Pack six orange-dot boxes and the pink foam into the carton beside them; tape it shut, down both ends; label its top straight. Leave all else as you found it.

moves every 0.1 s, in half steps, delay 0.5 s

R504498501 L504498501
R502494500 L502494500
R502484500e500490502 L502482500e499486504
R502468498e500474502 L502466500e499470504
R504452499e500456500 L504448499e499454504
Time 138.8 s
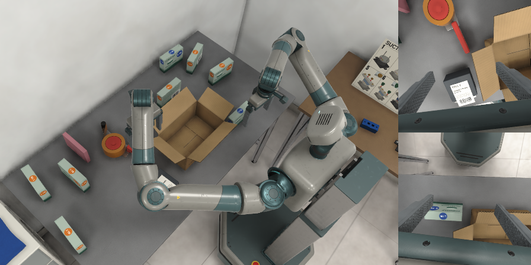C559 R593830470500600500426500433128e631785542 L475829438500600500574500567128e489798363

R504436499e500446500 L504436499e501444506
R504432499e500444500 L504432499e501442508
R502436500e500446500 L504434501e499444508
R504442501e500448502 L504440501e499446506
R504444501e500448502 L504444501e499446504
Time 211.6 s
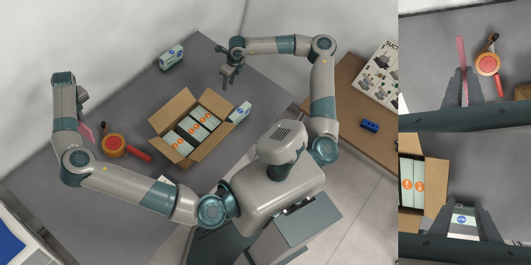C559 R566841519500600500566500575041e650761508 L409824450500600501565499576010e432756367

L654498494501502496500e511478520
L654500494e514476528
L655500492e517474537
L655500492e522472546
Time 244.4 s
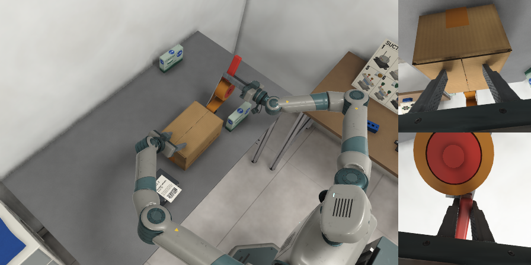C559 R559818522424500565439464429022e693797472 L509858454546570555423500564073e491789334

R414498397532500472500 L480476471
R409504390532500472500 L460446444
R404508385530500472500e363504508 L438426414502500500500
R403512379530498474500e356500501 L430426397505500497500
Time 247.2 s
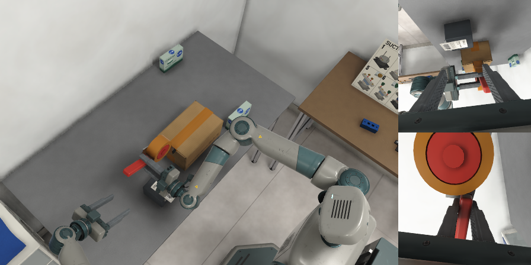C559 R469835415423500564475592470022e572800430 L456833367555553565424500564074e477790260

R507540507e498526488
R507534509502500498500e499520492
R516504518493500507500e507504509
R524470528482500516500e520492531
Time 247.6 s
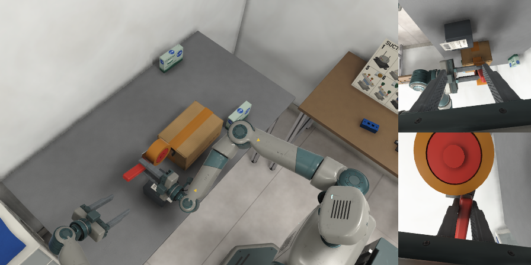C559 R469841415423500564476593471022e572804430 L457832367554553565423500564074e477790260

R533442539472500524500
R538432544470502528500
R541432548467502530500
R543436549469502530500
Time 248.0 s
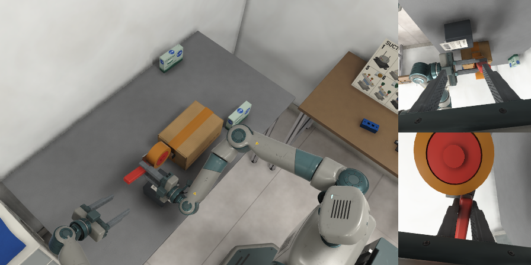C559 R470847415423500564476593471022e572808428 L456833367555553565424500564074e477790260

R541442548469500530500e547494553
R538450544474500527500
R536456542474500525500
R535464537476500523500
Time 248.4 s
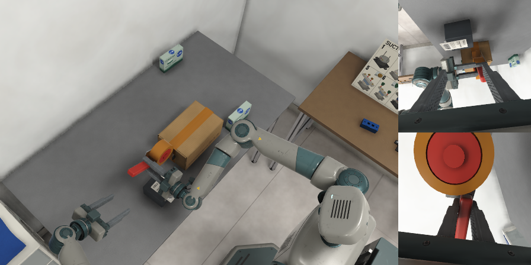C559 R473842419423501564466584458022e577807435 L457832368555553565424500564074e477790260

R527474526484500516500
hold
hold
R506494503
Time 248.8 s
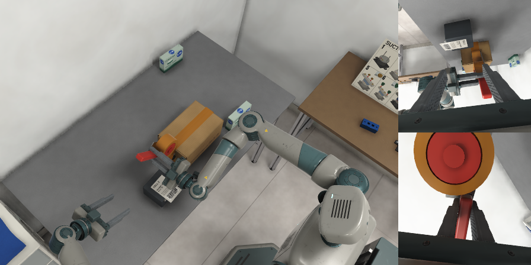C559 R480833427423500564452566442022e586806446 L457833368555553565424500564074e477791260

hold
hold
hold
R504496501504500499500
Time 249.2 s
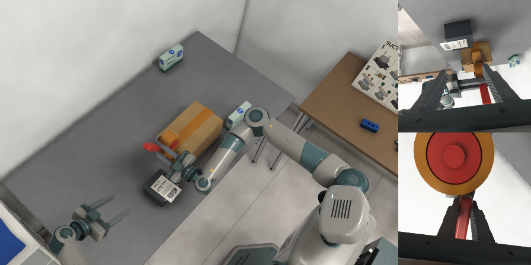C559 R483830431423500564447555436022e590807449 L457832367555553565424500564074e477790260

hold
hold
R488474482502500500500e480488485
R474448468497500504500e465474475
R476408468495500505500e468456481
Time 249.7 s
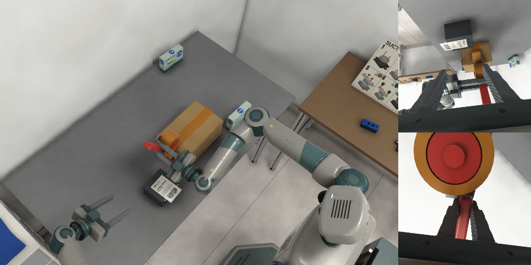C559 R483829431423500564446554435022e590807449 L457833367555553565424500564074e477790260

R492380487491500507500e490442503
R515364510491500509500e513432524
R533360535488498512500e536432542
R551372554488498514500e555442552
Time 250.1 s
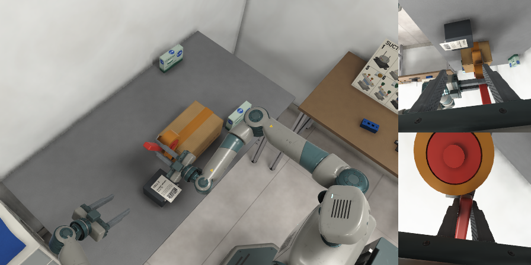C559 R482827430423500564446554436022e588806448 L457832368555553565424500564074e477790260

R557382567488498514500e568448558
R542388557494490515500e571452555
R513388534502478516500e566452548
R468398487516464514500e539456526
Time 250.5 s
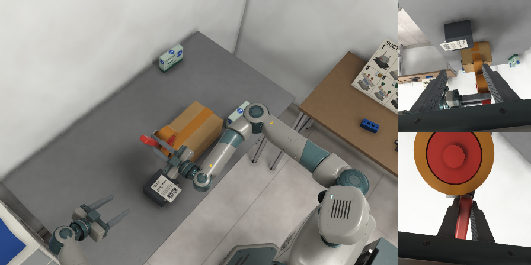C559 R481811428424501564444549433022e587799448 L456833367555553565424500564074e477790260

R429418445531452511500e513464508
R404438407544444506500e493466495
R397454386550440501500e482470487
R403474373557438496500e476466482
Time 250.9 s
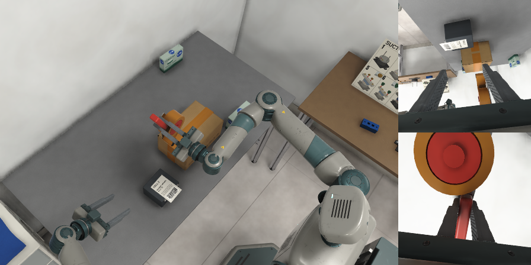C559 R487790438420497561443539427022e600788459 L457832368555553565424500564074e477790260

R416496369564438491500e478464483
R430520371569438486500e477460480
R444546375572440480500e473464478
R456574386572444476500e471464476
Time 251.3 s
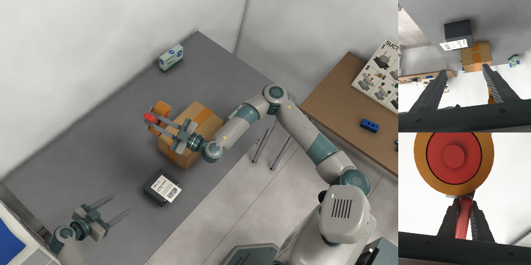C559 R474778427408484535462550422022e601782460 L456833367555553565424500564074e477790260

R470598401573448472500e470466473
R483618421573452468500e472466474
R495632439576454467500e470466471
R508642461576456465500e468466469
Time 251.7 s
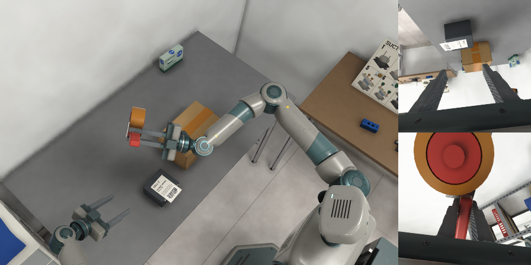C559 R461780407401484495490576436022e598777457 L457833368554553565424500564074e477790260

R521650481574458462500
R534652505575460460500
R545650525573460458500e470470467
R558642549571462456500e472474470
